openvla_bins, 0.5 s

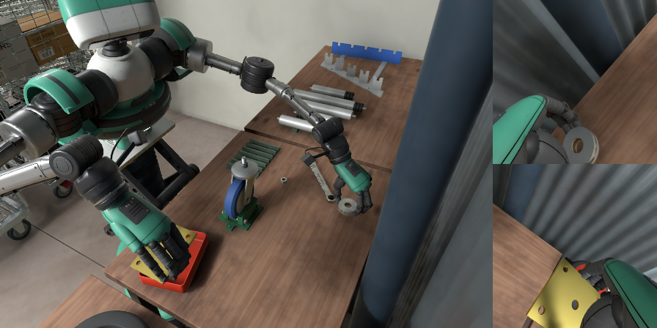R -149 158 629, 6 76 65, 86 30 -42, 69, tips 16 4 124, 21 91 125, 4 86 125, -13 93 122, -27 88 110. L 282 114 971, 5 76 65, -69 -44 58, 43, tips 15 -15 124, 24 -73 126, 6 -74 125, -10 -41 57, -21 -41 52. Base. Camera 772, -6 -76 -64

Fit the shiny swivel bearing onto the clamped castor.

128 128 128 128 128 128 143 128 128 128 128 128 128 128 128 128 128 128 128 128 128 128 68 74 97 130 151 149 76 128 128 128 128 128 128 128 128 128 128 128 128 128 128 128 128 128 128
